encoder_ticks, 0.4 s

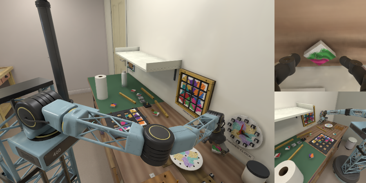R joints -5 98 84 60 -102 61 -64, 849 554 1004, 26 27 -93, -67 74 2, 84, tips 0 -55 176, 30 124 157, 0 52 178, -30 125 157. Torso joints 766. Base. Camera 643 -313 1734, -36 83 -42, 91 40 1
1996,3160,3009,2734,882,2740,1323,84,0,-55,176,30,124,157,0,52,178,-30,125,157,766,0,0,2048

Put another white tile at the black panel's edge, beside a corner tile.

1995,3175,3016,2728,868,2738,1319,84,0,-55,176,30,124,158,0,53,178,-30,124,157,767,0,0,2048
